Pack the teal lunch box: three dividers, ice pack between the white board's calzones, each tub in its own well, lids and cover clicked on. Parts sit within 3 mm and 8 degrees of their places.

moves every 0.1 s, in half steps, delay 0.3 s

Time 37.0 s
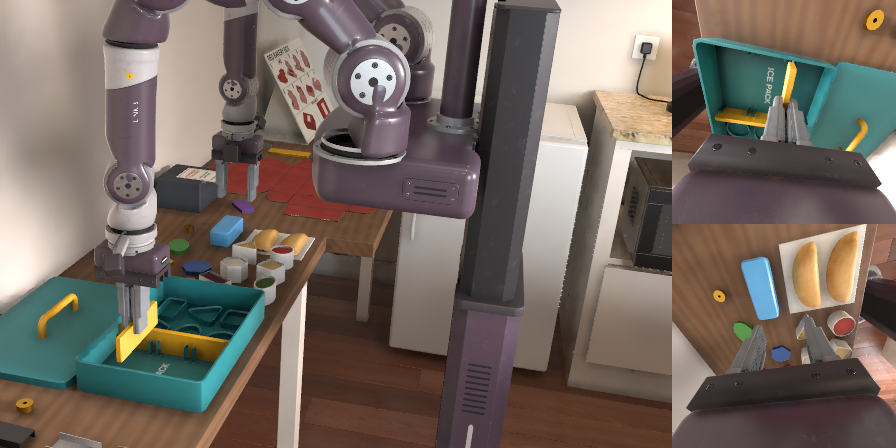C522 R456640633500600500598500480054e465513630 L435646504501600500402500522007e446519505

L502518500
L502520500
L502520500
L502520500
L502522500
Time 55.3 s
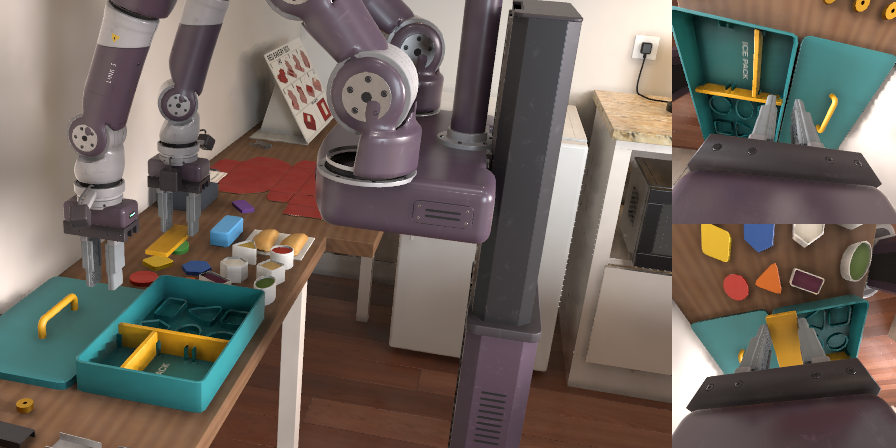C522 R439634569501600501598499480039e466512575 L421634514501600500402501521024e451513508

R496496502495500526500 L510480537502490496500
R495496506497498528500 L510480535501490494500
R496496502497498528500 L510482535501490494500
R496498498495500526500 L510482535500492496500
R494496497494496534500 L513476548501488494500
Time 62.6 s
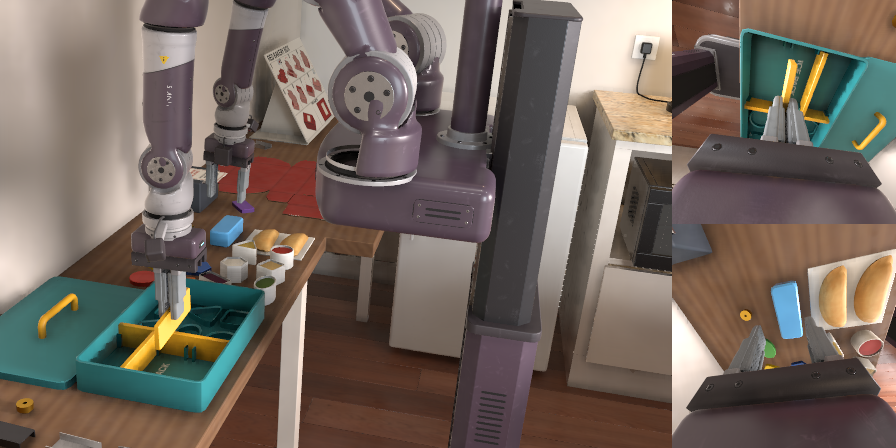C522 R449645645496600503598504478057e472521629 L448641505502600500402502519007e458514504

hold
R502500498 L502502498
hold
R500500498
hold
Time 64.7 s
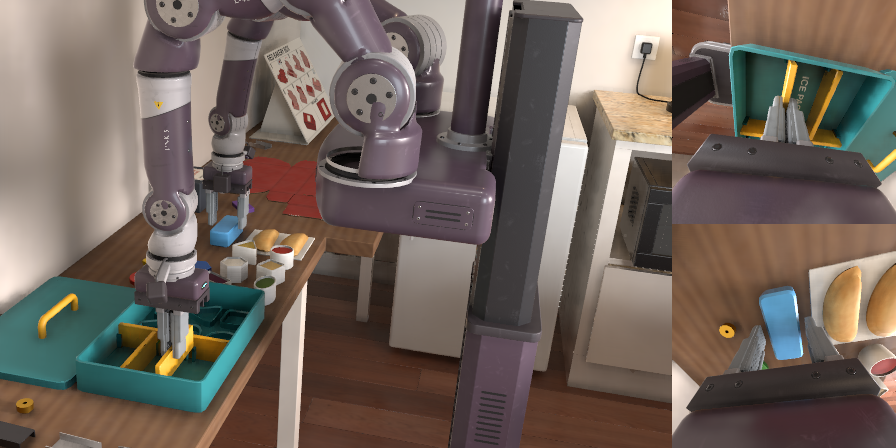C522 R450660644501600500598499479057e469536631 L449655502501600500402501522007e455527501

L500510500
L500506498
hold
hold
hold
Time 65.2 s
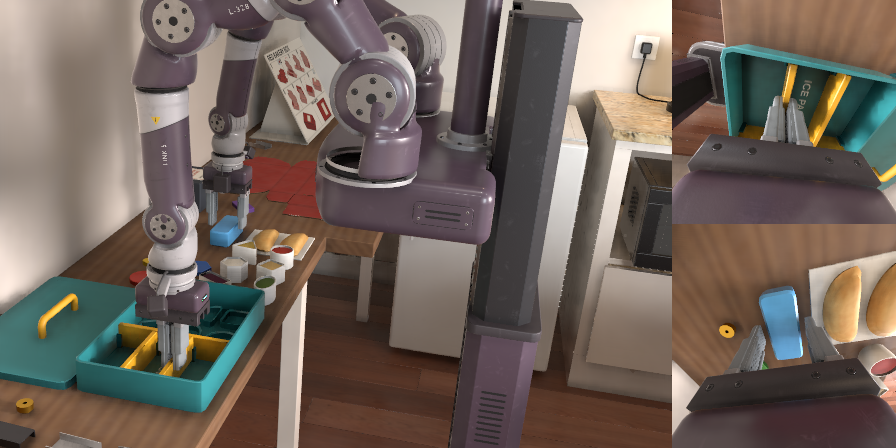C522 R450660644501600500598499479057e469536631 L449659502501600500402501522007e454532501

hold
R500498498
R500498496
hold
hold
hold
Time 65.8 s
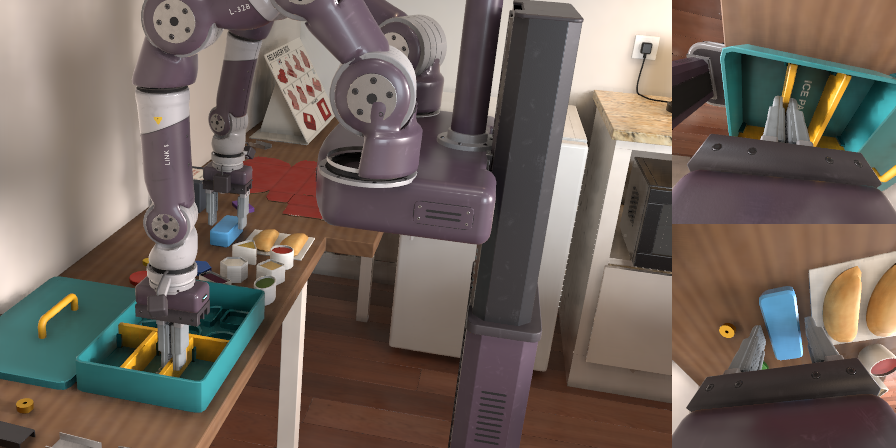C522 R450660644501600500598499479057e469536631 L449659502501600499402501521007e454532501

L500500498500500500500
hold
hold
hold
L502498498
hold
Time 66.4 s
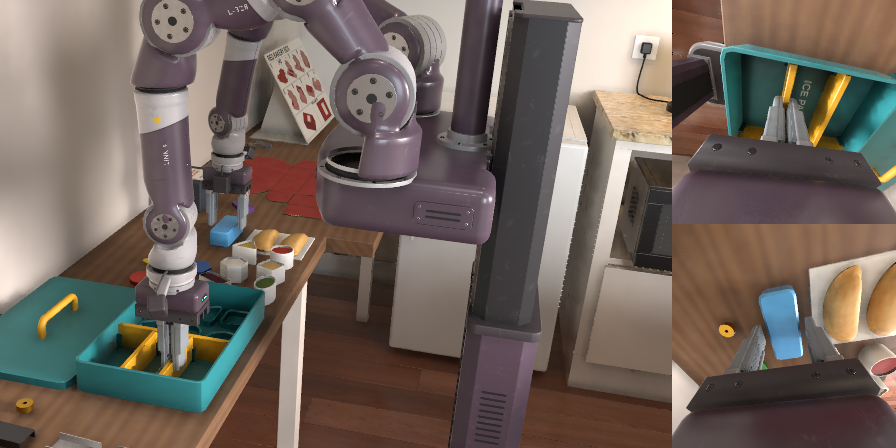C522 R450660644501600500598499479057e469536631 L449659502501600499402501521007e453532501

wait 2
R502498500500500500460 L502500500500500500517
R500498500500500500460
R500498498500500500460
R502498498500500500490 L500498498
R502494498500500500490 L500494498
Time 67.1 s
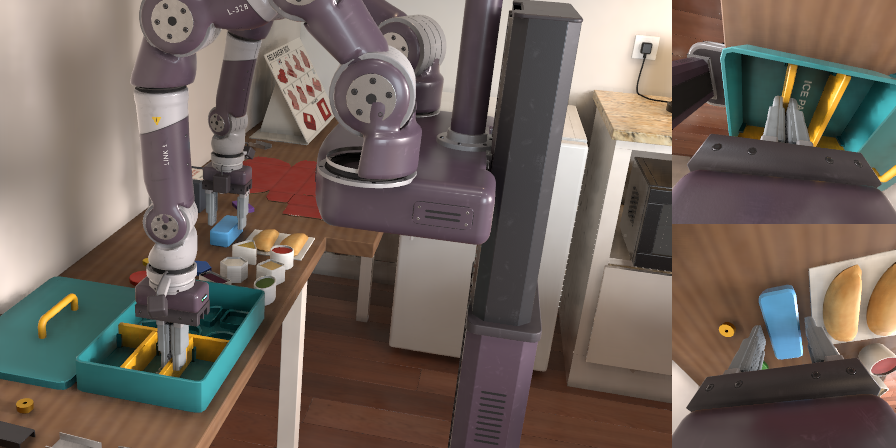C522 R450660644501600500598499479049e469536631 L449659502501600499402501521018e453532501

R502476498500500500490 L502480498
R500448498e504482498 L500458496e500460496
R500410496e511472493 L498426486e500430486
R502388480 L490408467
R499406432 L474422427
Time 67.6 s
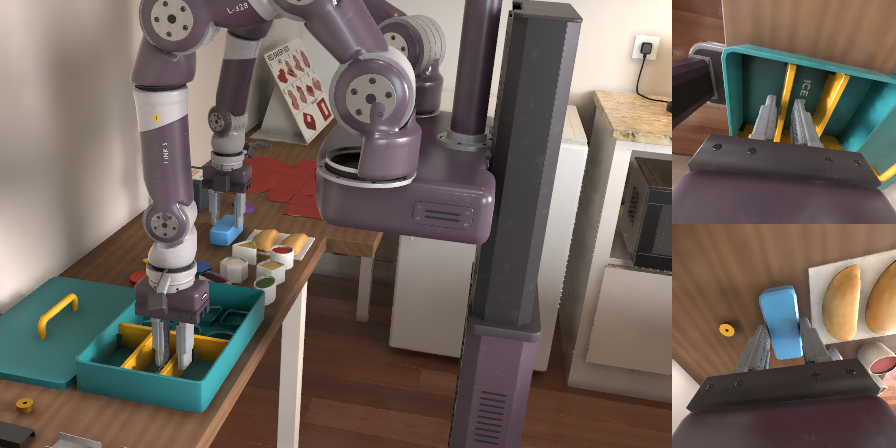C522 R450659644501600500598499479043e469535631 L449658502501600499402501521024e453530501

R495444383 L460448389e518460411
R492476356 L452464368
R490490350 L448468366
R494498350 L453472374
R496500351 L458476385
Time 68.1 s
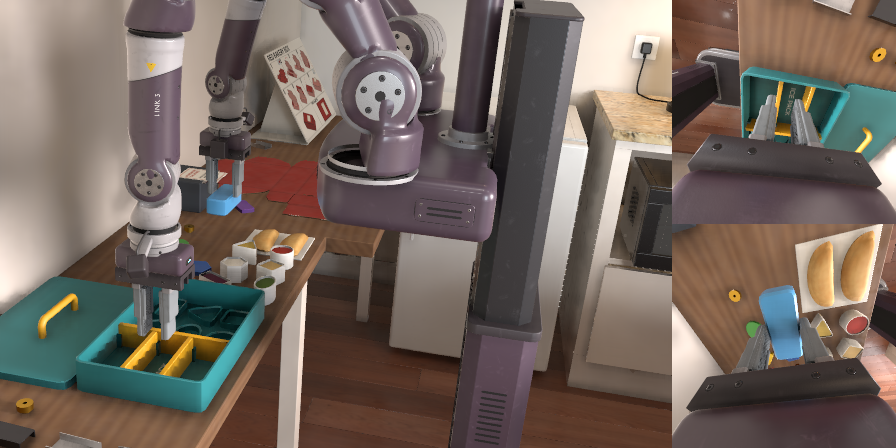C522 R449638632500600501598500479043e472516619 L444639489501600500402501521024e456513489

R496500351 L468482408
R494500350 L477490433
R494500350 L486498460
R494500352 L494500481
R496498353 L499500494
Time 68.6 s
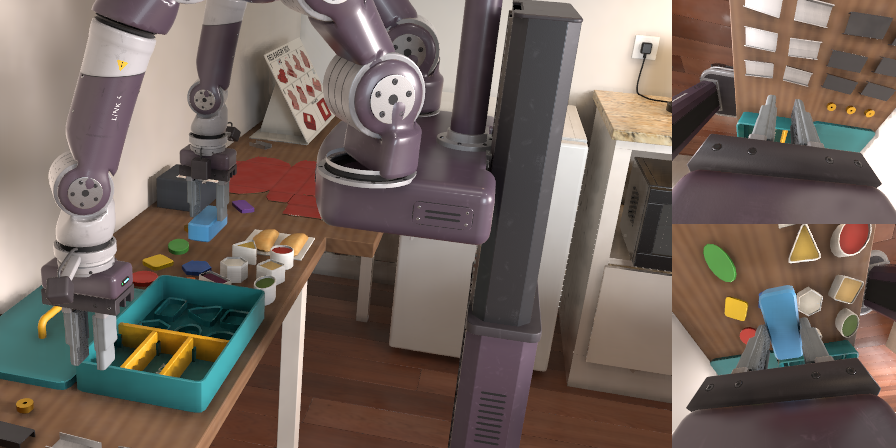C522 R447637594501600502598499479043e468513592 L432633459501600501402501521024e459512470

R496498353 L502500498
R496498351
R494498350
R494500350 L502498502
R494504352
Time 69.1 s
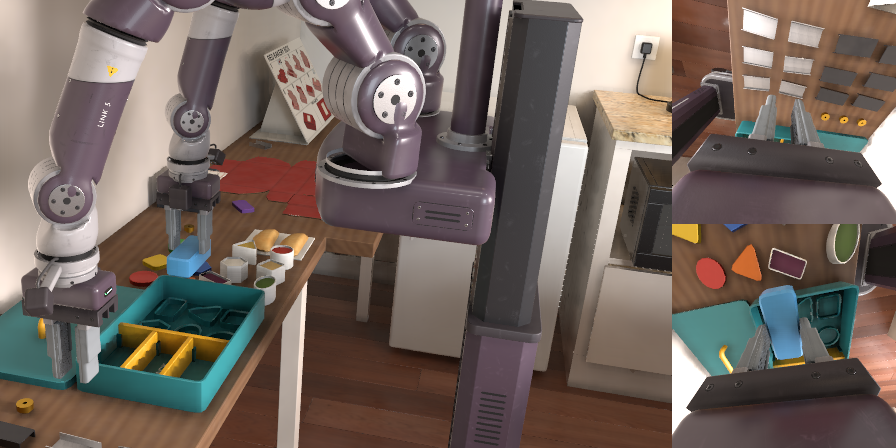C522 R445637556501600502598499479043e470515564 L429634453501600500402501521024e458514467

R495510361
R497518377
R499528413
R500536450
R500530480
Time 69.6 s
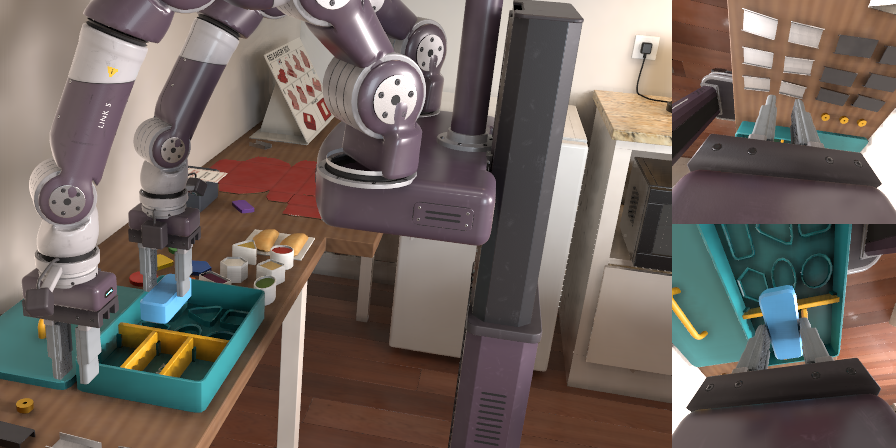C522 R443639518501600502598499479043e475525543 L429634453501600500402501521024e458514468

R503518494
R502506500
R502502500
Re495492493
hold
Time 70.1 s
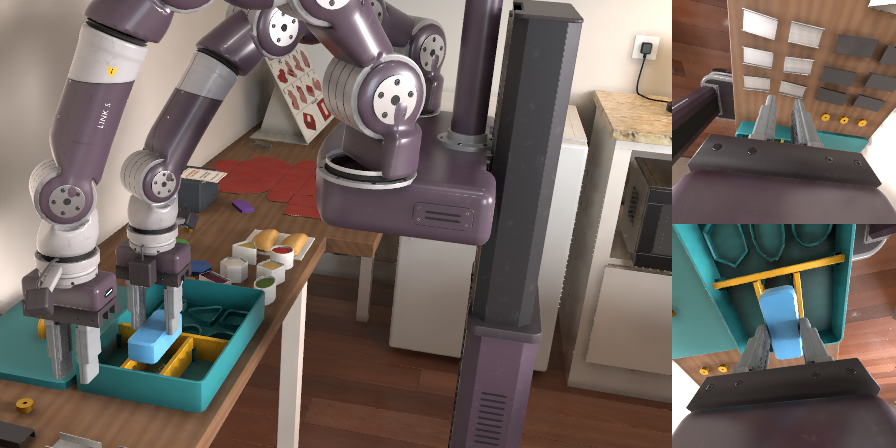C522 R442646505501600501598499479043e476537536 L429634453501600500402501521024e458514468

hold
Re494490495
hold
hold
L504496504
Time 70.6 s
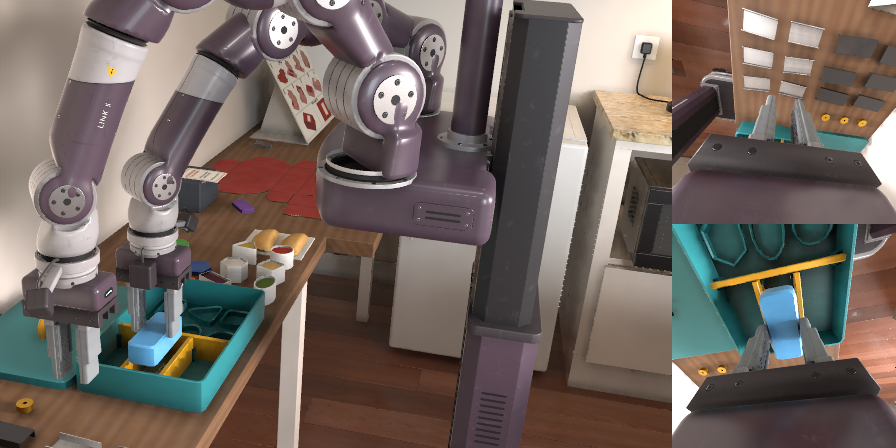C522 R442647505501600501598499479043e476537536 L429634453501600500402501521024e458514468

hold
hold
L502498502
hold
R504500502
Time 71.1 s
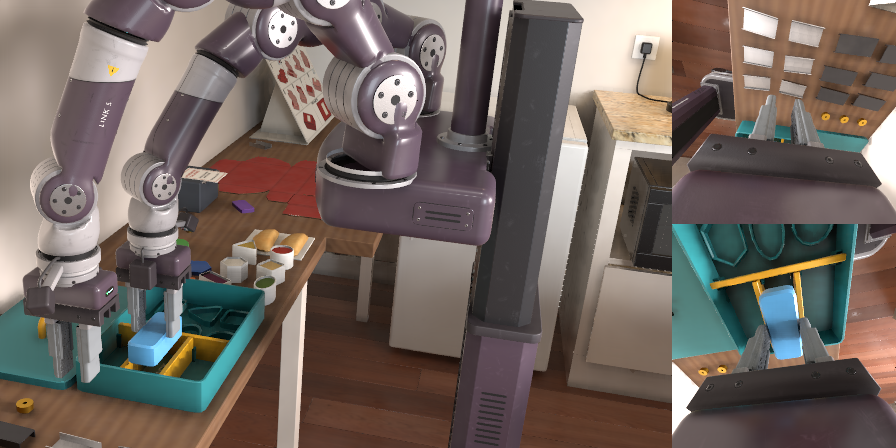C522 R442647505501600501598499479043e476537536 L430633454501600500402501521024e458514468

R504512504500498502500
R503524506
R501526506
R500520502
R502518502
R504516500
R504514502
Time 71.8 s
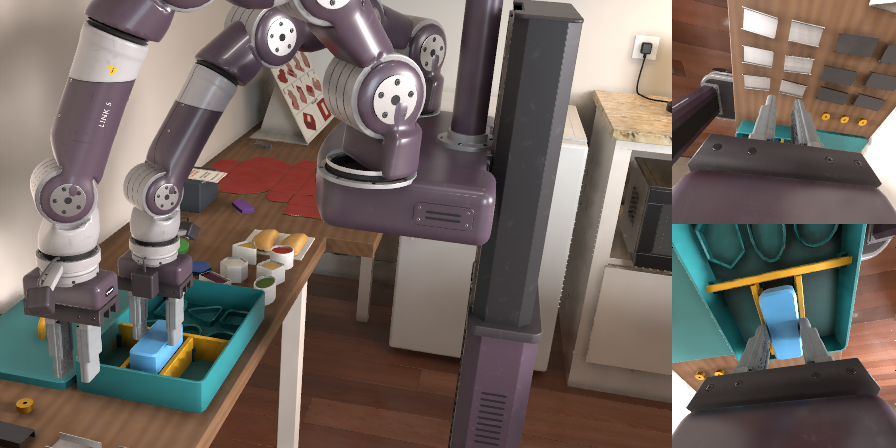C522 R442651506500600501598500480043e475540536 L430634454501600500402501521024e458514468

R502510502
hold
R502500500
hold
hold
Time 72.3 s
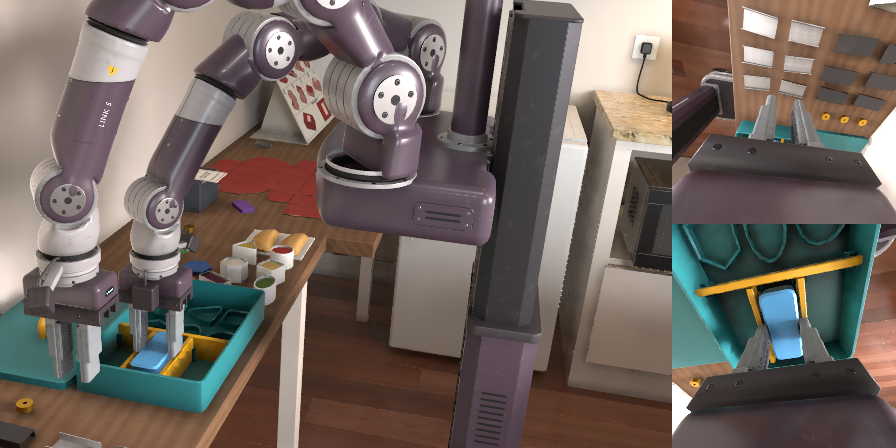C522 R442656506500600501598500480043e475544535 L430634454501600500402501521024e458514468

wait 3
R504498504
R503498506
hold
hold
R502496500
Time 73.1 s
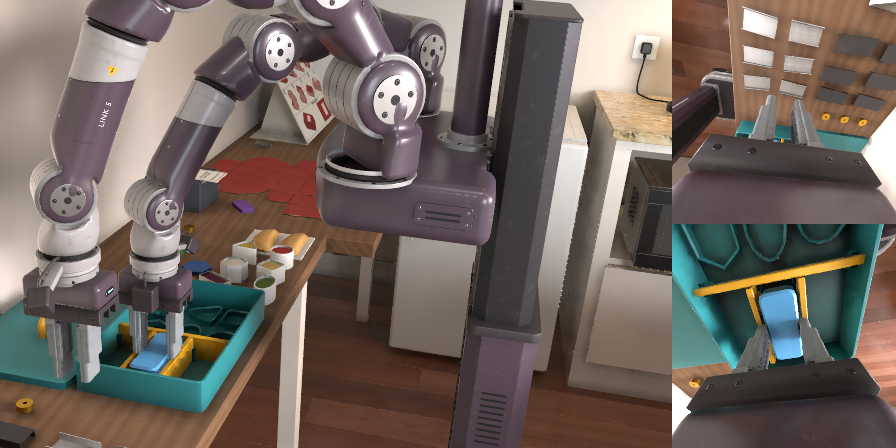C522 R442656506500600501598500480043e475545535 L430634454501600500402501521024e458514468

R500496498
R498496496500498498500
R500498496
R502498500500500500500
R502496500
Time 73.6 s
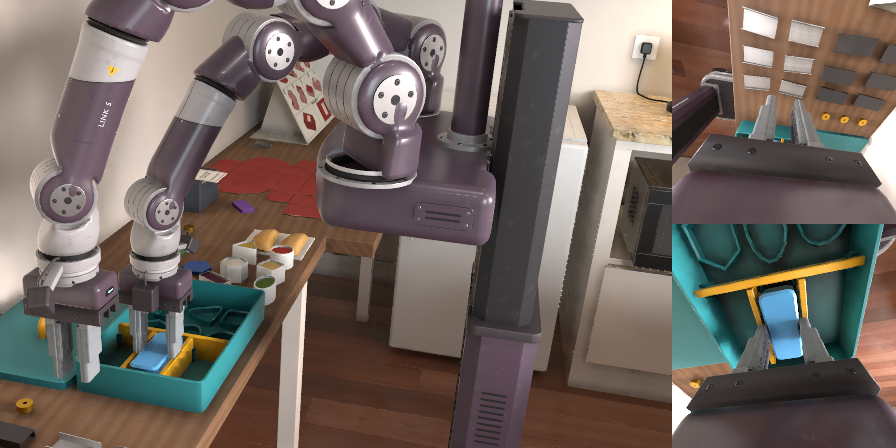C522 R442656506500600501598500480043e475545535 L430634454501600500402501521024e458514468

hold
R502498500500500500510
R502498502500500500509
R502494502
R504478504
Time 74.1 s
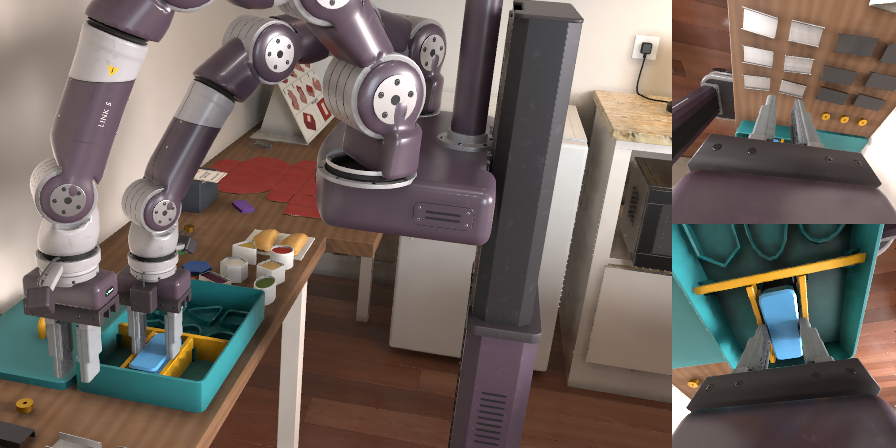C522 R442656505501600501598499481048e475545535 L430634454501600500402501521024e458514468

R505460513
R512454554
R521460599500498500500
R528474630
R533488642
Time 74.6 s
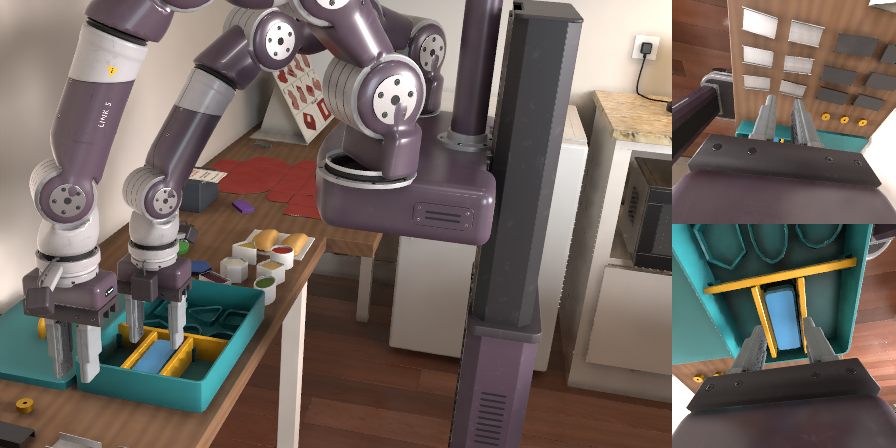C522 R442651507501600501598500481052e475541536 L430634454501600500402501521024e458514468

R534496647
R532498646502498498500
R532498648502496498500
R532500648
R534500649502498500500
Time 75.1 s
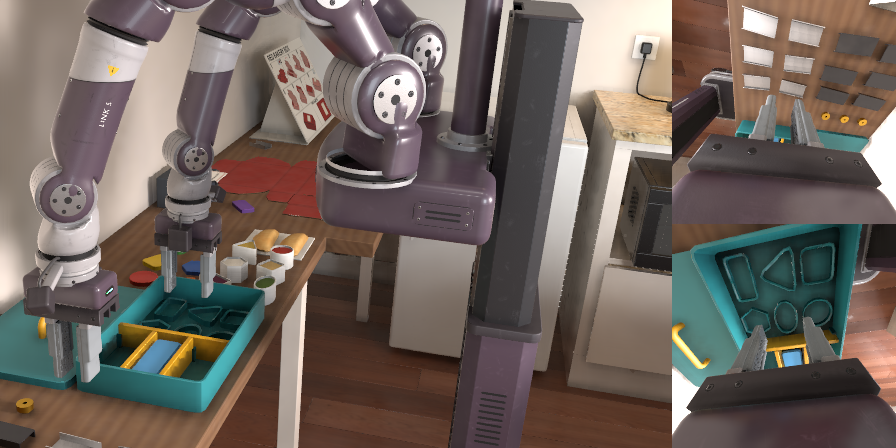C522 R449646541501600500598500482052e472524551 L430634454501600500402501521024e458514468

R534498649502498500500
R532498648
R530498648502498498500
R528496648
R528494648502498498500
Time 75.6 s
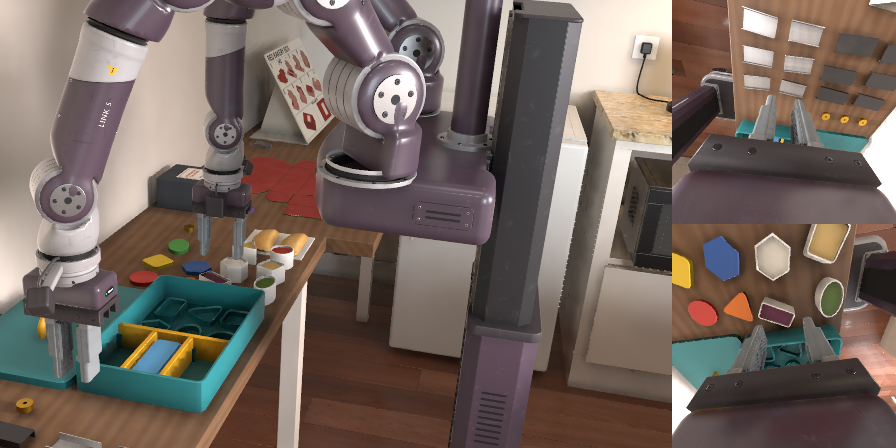C522 R458646579501600500599499484052e466519577 L430634454501600500402501521024e458514468

R528496648
R528500648502498500500
R526506644
R526514632504498498500
R518526597
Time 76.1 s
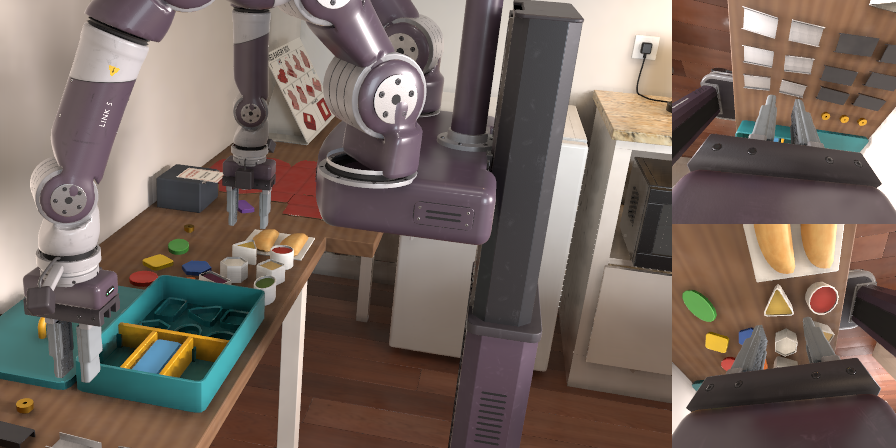C522 R466646616501600499599499486052e471519610 L430634454501600500402501521024e458514468

R510534559
R503528528502500500500
R499518512
R497508506
hold
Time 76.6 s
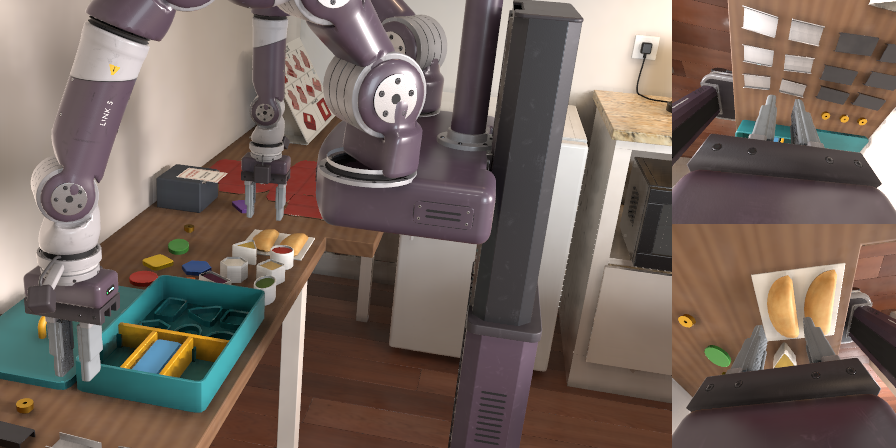C522 R471653639501600499599499487052e477524634 L430633454501600500402501521024e458514468

R500500502
hold
hold
hold
hold
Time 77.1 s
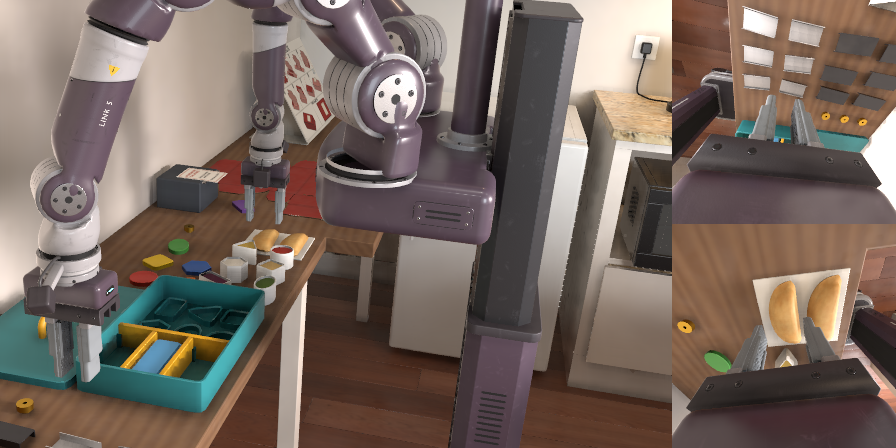C522 R470654640501600500599499487052e477527635 L430633454501600500402501521024e458514468

hold
R502498498
hold
R502500498
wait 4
R502506498
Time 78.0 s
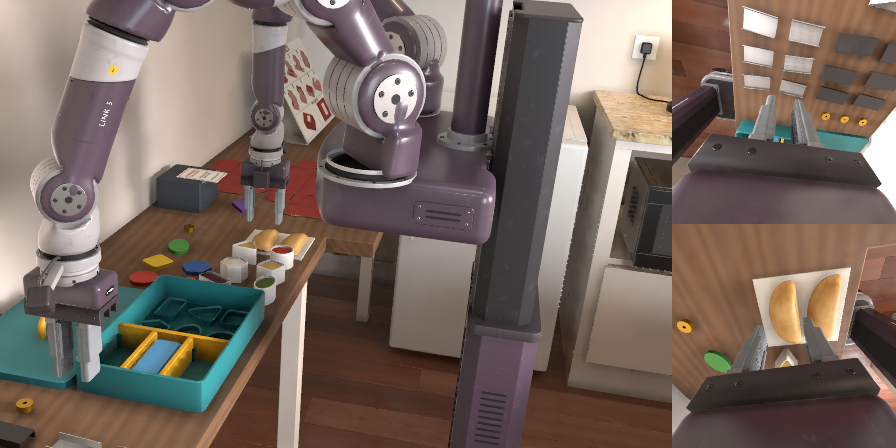C522 R470655640501600500599499487052e477528635 L430633454501600500402501521024e458514468

R502516498
R502524498
R502528498
R502530498
R502530500
R500524500
R500518500
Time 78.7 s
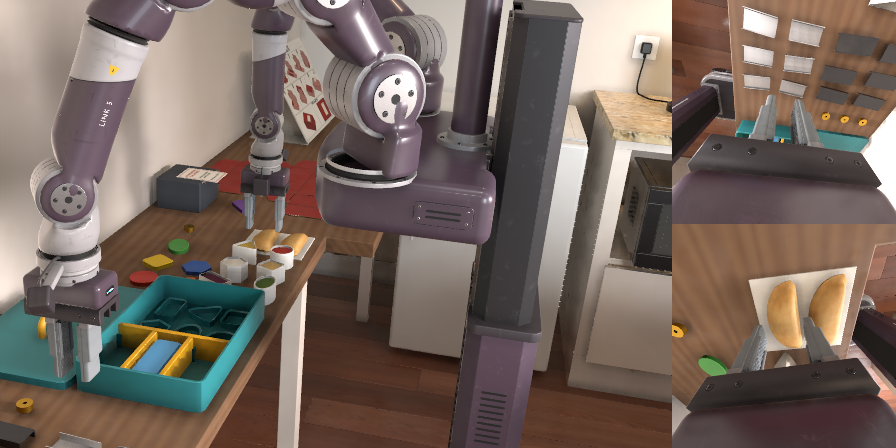C522 R470659640501600500599499487052e477532634 L430633454501600500402501521024e458514468

R502510500
R502504500
hold
R502500500
hold
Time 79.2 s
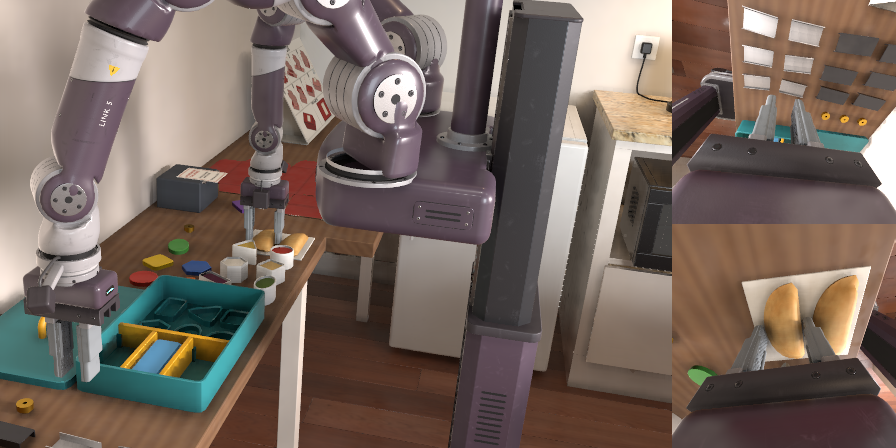C522 R471666640501600500599499487052e477539634 L430633454501600500402501521024e458514468

hold
hold
R500498500500500500488
hold
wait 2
R502488498
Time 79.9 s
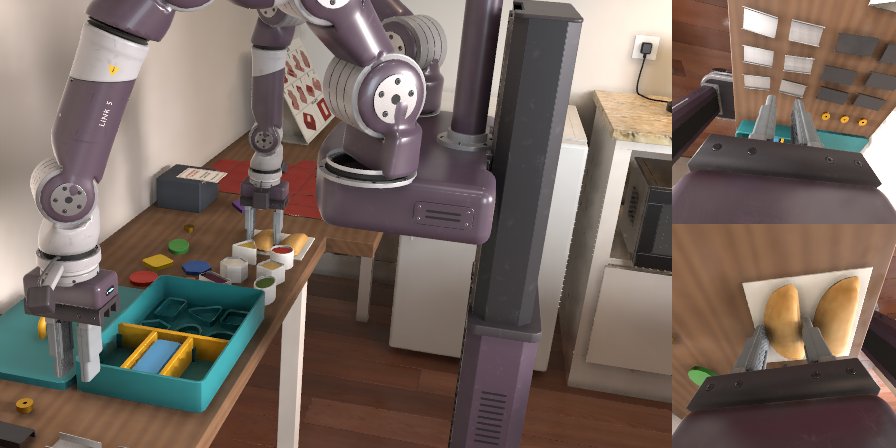C522 R470666640501600500599499487047e477539634 L430633454501600500402501521024e458514468

R502470498500500500492
R500438498
R501402494
R492400465
R477430415500500500504
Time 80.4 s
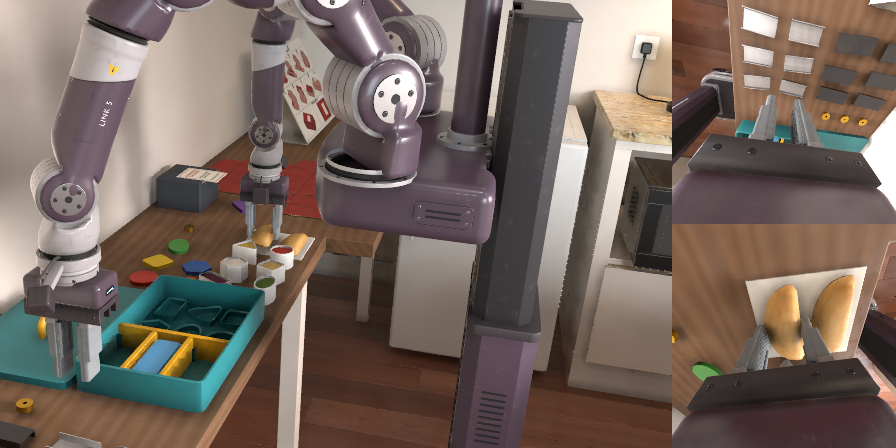C522 R470662640501600500599499487046e477536634 L430633454501600500402501521024e458514468

R465466377
R461486359498502500500
R459498357
R459502359
R461504359498502502500
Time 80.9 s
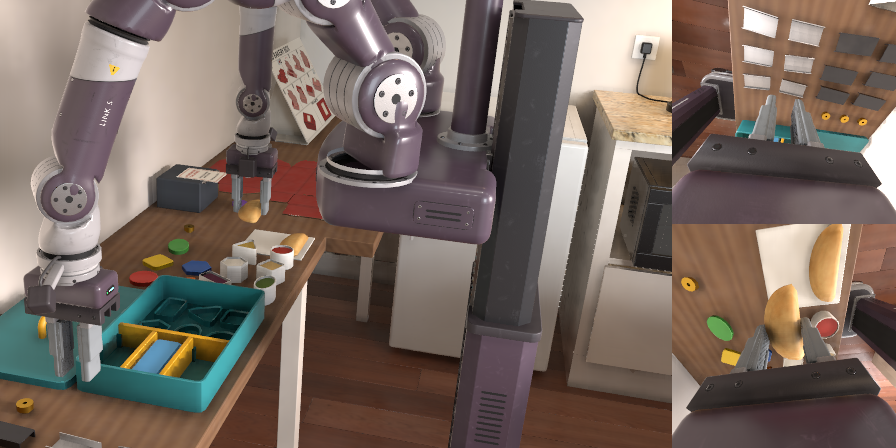C522 R463644622501600502599499487046e474517620 L430633454501600500402501521024e458514468

R463504359
R463504359498502502500
R463504359496502500500
R463504361496504500500
R459502361
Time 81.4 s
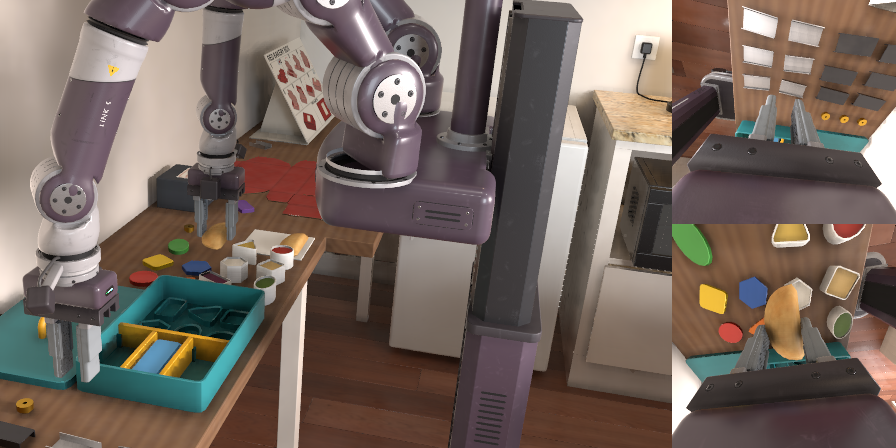C522 R451643586501600502599499484046e465517589 L430633454501600500402501521024e458514468

R459500363
R457500360498502502500
R455500360
R457500362498502502500
R458504367
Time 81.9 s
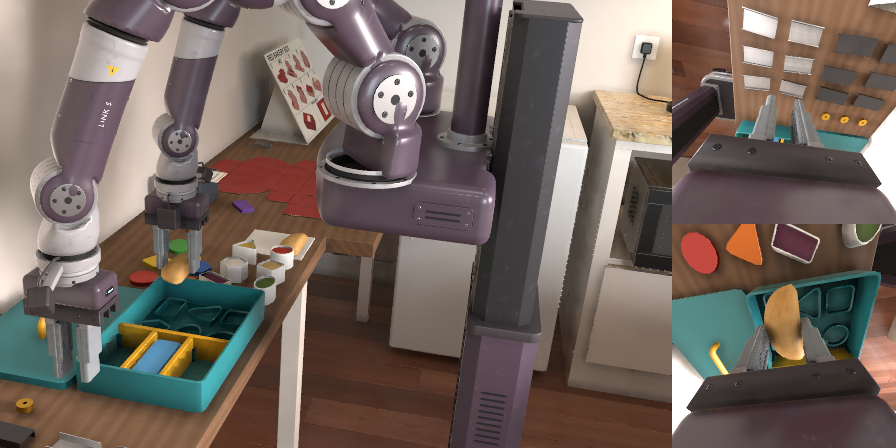C522 R440644551501600502598499482046e464521562 L430634454501600500402501521024e458514468

R460510373496502502500
R467518394
R478526423498502502500
R489526457
R496520481
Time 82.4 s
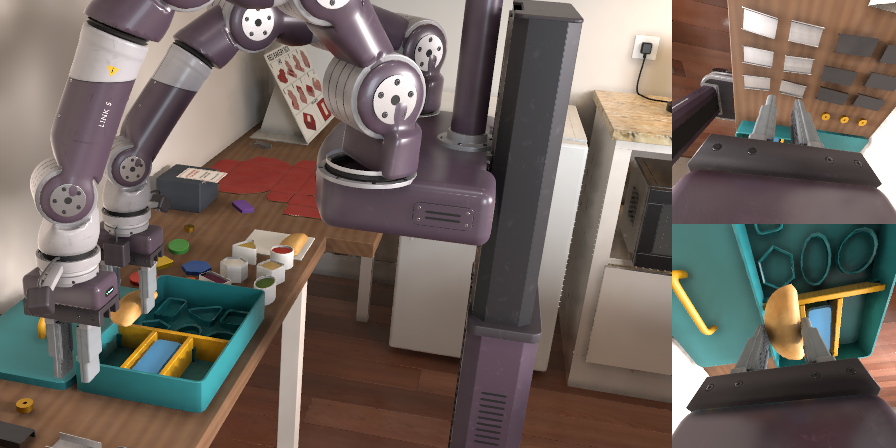C522 R428646516501600502598499480046e468536545 L430634454501600500402501521024e458514468

R500512496
R502506500
hold
R502500502
hold
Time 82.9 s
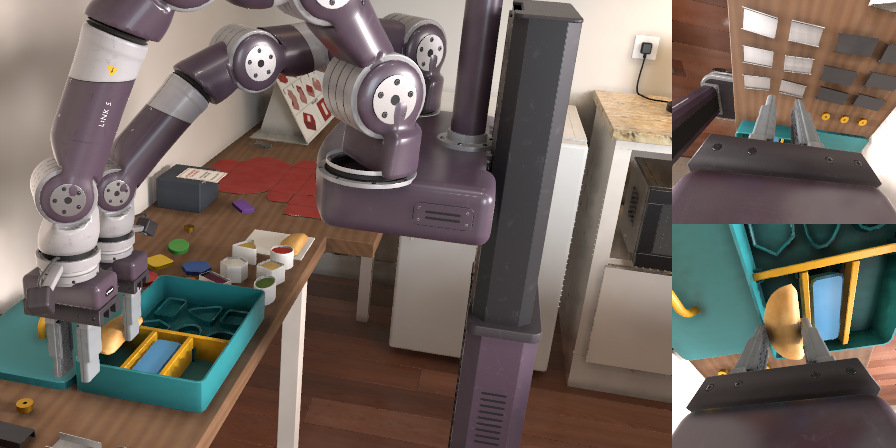C522 R426652508500600501598500480046e469550540 L430634454501600500402501521024e458514468

hold
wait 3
R504496502
hold
hold
hold
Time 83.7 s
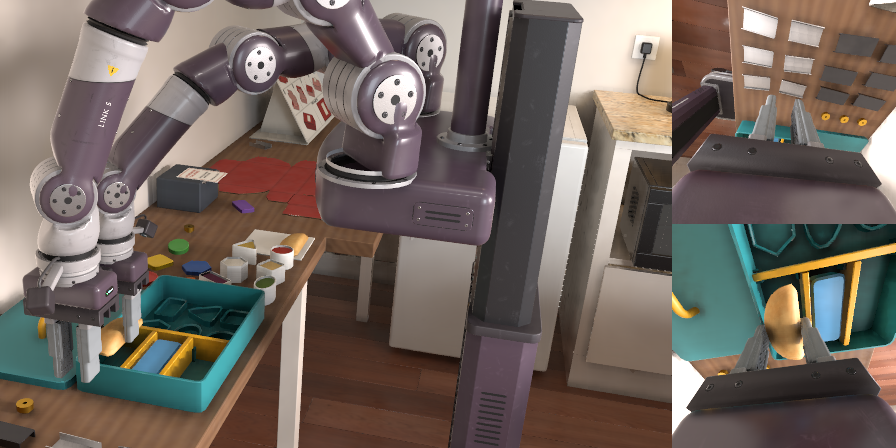C522 R426652508500600501598500480046e469551540 L430634454501600500402501521024e458514468

R502502502500502500500
R502506502
R504508502
R502508500
hold
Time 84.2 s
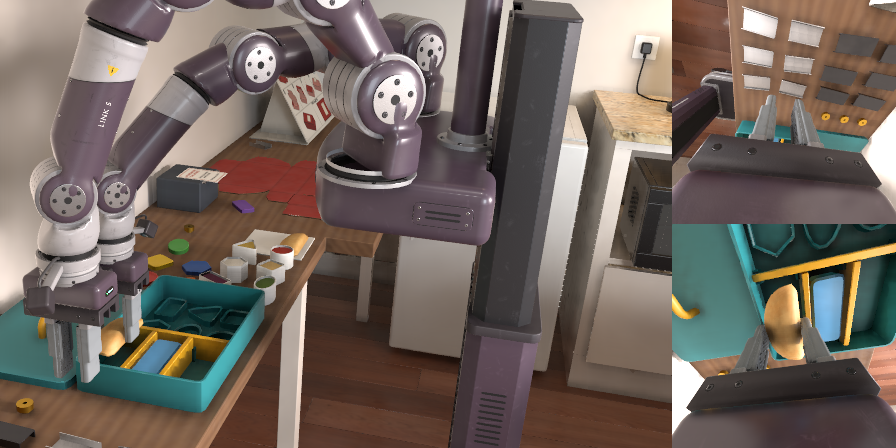C522 R426653508501600501598500479046e469551540 L430634454501600500402501521024e458514468

R502502502
hold
hold
hold
R504498502500500500510
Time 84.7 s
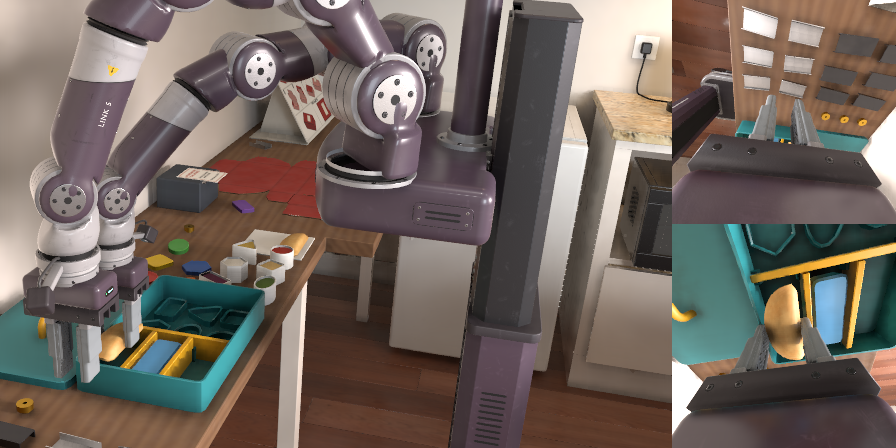C522 R426654508501600501598500479046e469553540 L430634454501600500402501521024e458514468

hold
hold
hold
R504488504
R507474511
R516466534
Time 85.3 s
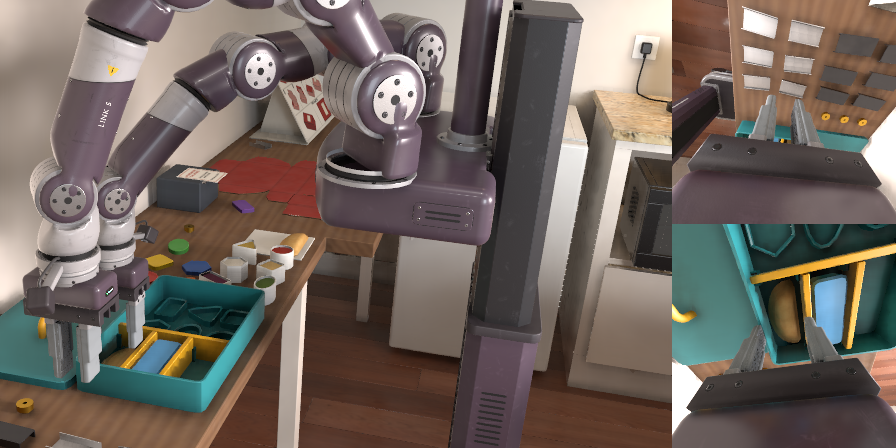C522 R426654509501600501598500479056e469553540 L430634454501600500402501521024e458514468

R533466570
R547474600
R558484617500500498500
R561494625
R559496625
